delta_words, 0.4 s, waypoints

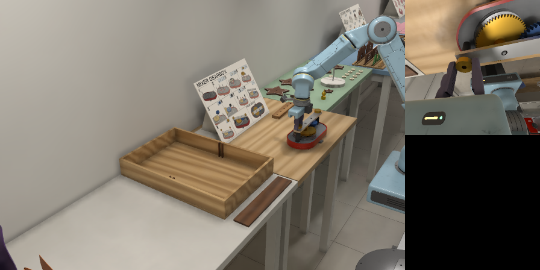R 377 744 1528, 0 100 0, 61 0 80, 29. Base. Camera 1702, -2 46 89, 100 4 0

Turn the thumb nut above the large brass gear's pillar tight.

R right 6 near 7 cw 36 close 8 B500500500
